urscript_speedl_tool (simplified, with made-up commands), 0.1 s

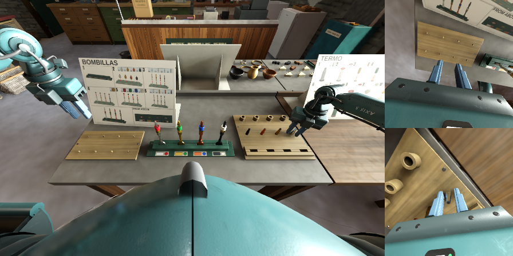R 468 468 368, 0 100 0, 86 0 -50, 25. L -377 303 315, 0 100 0, 100 0 0, 30. Base. Head 0 50. Camera 492, 0 77 64, 100 0 0

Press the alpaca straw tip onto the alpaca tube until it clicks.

right: speedl(in_tool([0.000, 0.000, 0.000, 0.00, 0.00, 0.00]), a=5)
right: rq_move(196)
left: speedl(in_tool([0.000, 0.000, 0.000, 0.00, 0.00, 0.00]), a=5)
left: rq_move(185)
set_base([0.000, 0.000, 0.00])
set_head([0.00, 0.00])
